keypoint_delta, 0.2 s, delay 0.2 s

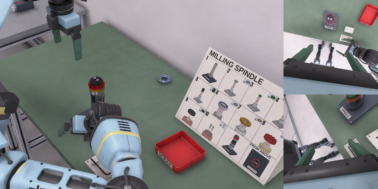R -195 869 841, -48 78 40, 87 39 30, 110. L -220 614 958, 0 100 0, 64 0 -77, 110. Base. Camera 1006, 0 64 77, 100 -1 0

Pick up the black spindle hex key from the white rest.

R503526503556572420553510468 L500500500 B500500500
